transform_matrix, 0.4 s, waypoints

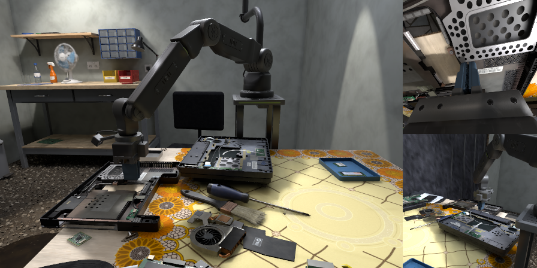R 382 417 744, 0 0 -100, -1 -100 0, 3. Camera 124 1058 1032, 9 -96 -25, -100 -9 -2
matrix: 1.000 -0.005 0.004 0.382 -0.005 -1.000 -0.002 0.417 0.004 0.002 -1.000 0.744; gripper: 0.003

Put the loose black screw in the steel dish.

matrix: 0.994 0.113 0.004 0.382 0.113 -0.994 -0.002 0.415 0.004 0.002 -1.000 0.744; gripper: 0.004
